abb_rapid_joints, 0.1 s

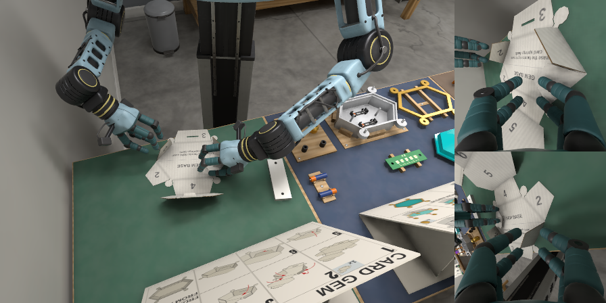R joints -15 23 1 113 57 -87 107, 353 -182 63, 7 58 -81, -10 -80 -59, 27, tips 19 -20 131, 19 23 132, -19 21 131, -19 -20 131. L joints 31 27 -64 83 84 -52 -56, 395 -27 30, -9 -72 -69, -12 70 -71, 23, tips 18 19 131, 19 -20 131, -19 -20 131, -19 18 131. Torso joints 852. Base. Camera 778 33 654, -57 -1 -82, -4 100 2
T_ROB_R: MoveAbsJ [-14.5,22.8,0.8,113.2,57.0,-87.0,106.5], vmax, fine, tool0;
T_ROB_R: g_MoveTo 27.2;
T_ROB_R: Set_thumb [18.6,-20.4,131.1];
T_ROB_R: Set_index [18.6,22.9,131.6];
T_ROB_R: Set_middle [-18.6,21.4,131.3];
T_ROB_R: Set_ring [-18.6,-20.1,131.0];
T_ROB_L: MoveAbsJ [30.8,27.5,-63.6,83.4,83.9,-52.0,-55.9], vmax, fine, tool0;
T_ROB_L: g_MoveTo 23.0;
T_ROB_L: Set_thumb [18.4,19.5,130.8];
T_ROB_L: Set_index [18.6,-19.7,131.2];
T_ROB_L: Set_middle [-18.6,-19.9,131.3];
T_ROB_L: Set_ring [-18.6,18.0,130.7];
Set_torso [852.3];
Set_base [0.0,0.0,0.0];

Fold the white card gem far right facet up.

T_ROB_R: MoveAbsJ [2.9,24.6,-5.3,96.3,60.8,-92.7,97.0], vmax, fine, tool0;
T_ROB_R: g_MoveTo 25.0;
T_ROB_R: Set_thumb [18.6,-20.1,130.3];
T_ROB_R: Set_index [18.6,20.8,130.8];
T_ROB_R: Set_middle [-18.6,20.4,131.3];
T_ROB_R: Set_ring [-18.6,-19.8,131.4];
T_ROB_L: MoveAbsJ [30.5,27.0,-63.7,82.5,83.9,-51.6,-56.6], vmax, fine, tool0;
T_ROB_L: g_MoveTo 29.8;
T_ROB_L: Set_thumb [17.9,25.6,132.3];
T_ROB_L: Set_index [18.6,-20.0,131.3];
T_ROB_L: Set_middle [-18.6,-20.1,131.4];
T_ROB_L: Set_ring [-18.6,30.5,132.7];
Set_base [-0.1,0.0,0.0];
